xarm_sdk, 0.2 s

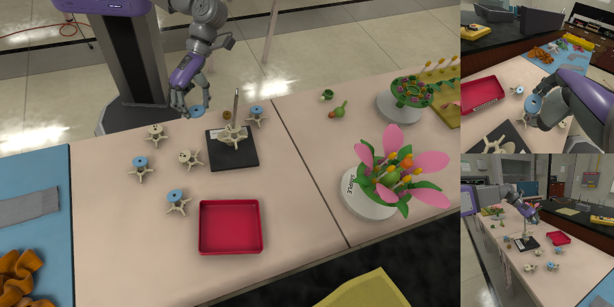R 574 414 1020, 33 24 -91, 59 -81 0, 42, tips 15 16 122, 23 73 123, 7 72 123, -8 28 64, -17 31 57. Base. Camera 1023 482 1551, -51 4 -86, -1 100 6
arm.set_servo_cartesian([573.9, 413.8, 1020.2, 179.9, -23.8, 36.3])
arm.set_gripper_position(381)
arm.move_thumb(15.3, 15.8, 121.9)
arm.move_index(23.5, 73.1, 122.6)
arm.move_middle(6.6, 72.0, 123.4)
arm.move_ring(-7.7, 28.3, 64.4)
arm.move_little(-17.0, 31.2, 56.6)
base.move(0.0, 0.0, 0.0)

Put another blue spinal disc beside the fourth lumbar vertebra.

arm.set_servo_cartesian([583.6, 391.6, 965.3, 179.9, -23.8, 47.3])
arm.set_gripper_position(246)
arm.move_thumb(15.5, 27.4, 120.6)
arm.move_index(23.3, 68.4, 122.6)
arm.move_middle(5.5, 63.7, 120.9)
arm.move_ring(-7.8, 28.3, 63.2)
arm.move_little(-16.6, 31.4, 57.3)
base.move(0.1, 0.0, 0.0)
